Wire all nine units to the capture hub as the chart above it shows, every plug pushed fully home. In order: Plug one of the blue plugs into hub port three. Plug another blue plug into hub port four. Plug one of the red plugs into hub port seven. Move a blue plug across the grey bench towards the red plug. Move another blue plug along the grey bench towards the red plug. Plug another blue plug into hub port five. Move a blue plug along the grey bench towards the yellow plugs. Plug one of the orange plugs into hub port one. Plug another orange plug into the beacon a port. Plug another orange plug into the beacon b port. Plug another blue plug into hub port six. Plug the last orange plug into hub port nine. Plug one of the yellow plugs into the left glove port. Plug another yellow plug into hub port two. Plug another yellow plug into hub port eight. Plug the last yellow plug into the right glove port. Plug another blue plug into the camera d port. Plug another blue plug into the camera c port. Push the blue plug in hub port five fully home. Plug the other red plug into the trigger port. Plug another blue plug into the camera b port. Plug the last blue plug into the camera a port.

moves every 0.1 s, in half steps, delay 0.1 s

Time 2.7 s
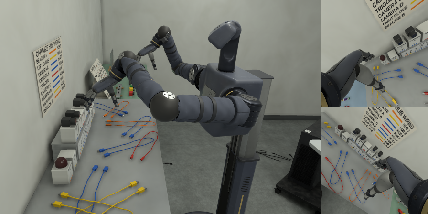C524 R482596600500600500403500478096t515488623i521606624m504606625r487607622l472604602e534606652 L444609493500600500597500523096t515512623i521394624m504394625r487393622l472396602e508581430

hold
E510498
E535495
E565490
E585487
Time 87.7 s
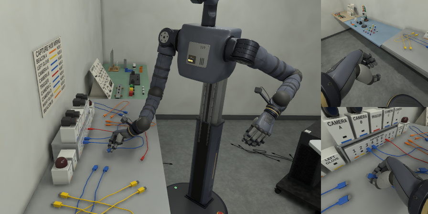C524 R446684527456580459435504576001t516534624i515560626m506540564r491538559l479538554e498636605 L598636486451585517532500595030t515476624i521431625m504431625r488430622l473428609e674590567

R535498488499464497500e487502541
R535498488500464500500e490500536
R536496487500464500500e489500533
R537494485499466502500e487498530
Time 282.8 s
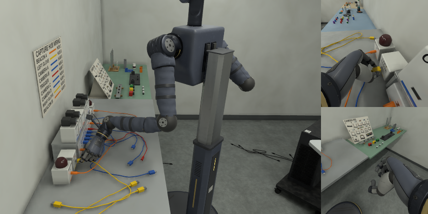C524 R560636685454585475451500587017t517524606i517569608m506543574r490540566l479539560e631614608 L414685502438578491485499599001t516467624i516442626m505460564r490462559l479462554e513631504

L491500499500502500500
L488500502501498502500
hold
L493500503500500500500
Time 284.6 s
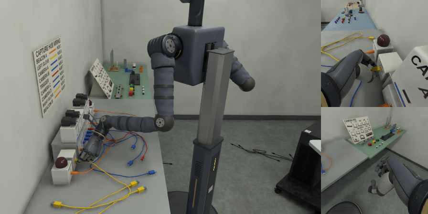C524 R561636685454585475452500587017t517524606i517569608m506543574r490540566l479539560e631614608 L411685502438578489482500598000t513464623i515440626m505460564r490462559l479462554e510632507

L501500502500504500500t501500500i500501500
L501500502500506500500t499501500i499499500
Lt498502499i497498499
L500500500500504500500t499503499i499497499
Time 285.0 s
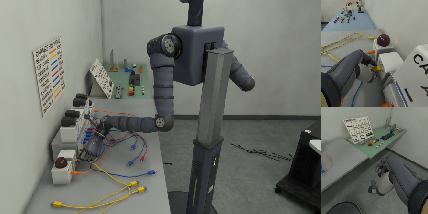C524 R560636685454585475452500587017t517524606i517569608m506543574r490540566l479539560e631614608 L411685502438578490484500599002t515466624i516437627m505460564r490462559l479462554e510631505

L501500497500504500500t500506500i499496499m500500502r500500502l500500501
L501500497500506500500m501499504l500500502
L500500496t501503501i500499499m501497507r500499505l500499504
L501494497500502500500t501501501i500501500r500499503
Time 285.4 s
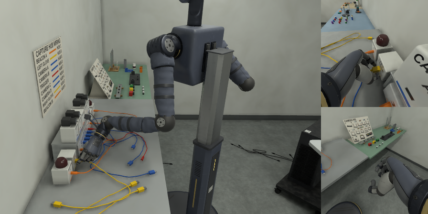C524 R560636685454585475452500587017t517524606i517569608m506543574r490540566l479539560e631614608 L411685502437578492487500599010t514471623i515433626m506460566r490462560l479462555e511631504

L506484500m500499504l500499503
L515470501m500500502r500500502
L525458503m500500502r500500502
L538454505l500500501e536486482
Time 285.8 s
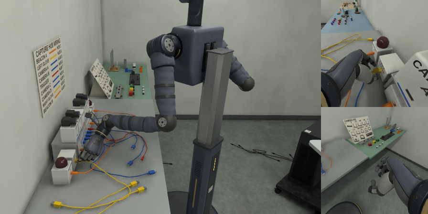C524 R560636685454585475452500587017t517524606i517569608m506543574r490540566l479539560e631614608 L413682502437578493488500599011t515472624i515433626m506458572r490461564l479461559e514630503

L546456504m500499502r500499501
L530472501
Lr500499501
hold
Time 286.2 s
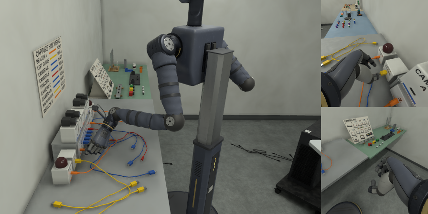C524 R560636685454585475452500587017t517524606i517569608m506543574r490540566l479539560e631614608 L421673502437578493488500599012t515472624i515434626m506457573r490460565l479461560e521627500

hold
hold
hold
L501480480502502495500t500503500i500498500
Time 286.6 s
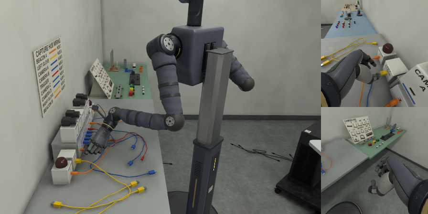C524 R560636685454585475452500587017t517524606i517569608m506543574r490540566l479539560e631614608 L421673502437578493488500599012t515472624i515434626m506457574r490460566l479461560e521627500

L498460460505502485500
L487458449511502472500e469478454
L478464442516504464500e448474449
L471464436518510459500e441468446
